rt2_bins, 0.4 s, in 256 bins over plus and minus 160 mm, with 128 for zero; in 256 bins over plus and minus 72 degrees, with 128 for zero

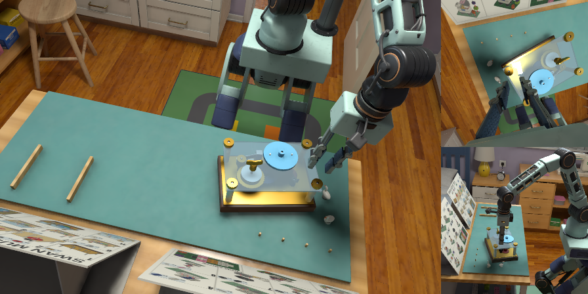R 479 148 161, 1 -15 -99, 4 -99 15, 30. Base. Camera 980 -31 772, -61 -7 -79, -22 97 9

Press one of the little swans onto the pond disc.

0 123 165 106 123 128 170 200 128 128 128
